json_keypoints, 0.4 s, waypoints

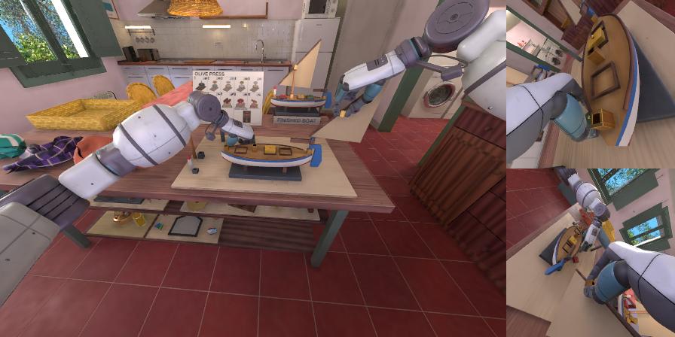R 823 -242 231, 41 3 -91, 8 99 7, 1, tips 22 44 153, 24 74 155, 9 56 79. L 877 97 35, 30 7 -95, -34 94 -3, 22, tips 21 -28 153, 22 -87 155, 8 -54 93. Base. Camera 268 6 411, 79 6 -61, 7 -100 0
{"right": {"points": [773.2, -245.6, 340.5, 821.9, -252.2, 230.5, 823.5, -231.3, 232.0], "thumb": [22.1, 43.9, 152.6], "index": [24.0, 74.5, 154.6], "middle": [9.1, 56.1, 78.6]}, "left": {"points": [841.2, 88.2, 148.8, 869.7, 117.1, 33.9, 884.3, 77.3, 35.4], "thumb": [21.4, -27.9, 153.2], "index": [22.4, -87.1, 154.6], "middle": [8.4, -54.3, 93.0]}, "base": [0.0, 0.0, 0.000]}

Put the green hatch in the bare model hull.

{"right": {"points": [773.0, -245.5, 340.8, 821.7, -251.7, 230.8, 823.3, -231.8, 232.2], "thumb": [23.1, 51.1, 150.5], "index": [24.9, 68.5, 153.1], "middle": [9.1, 56.1, 78.8]}, "left": {"points": [841.4, 87.8, 147.7, 870.5, 115.2, 32.9, 884.0, 78.4, 34.2], "thumb": [21.4, -30.1, 153.0], "index": [22.9, -85.4, 154.2], "middle": [8.4, -54.3, 93.7]}, "base": [0.1, 0.1, 0.000]}
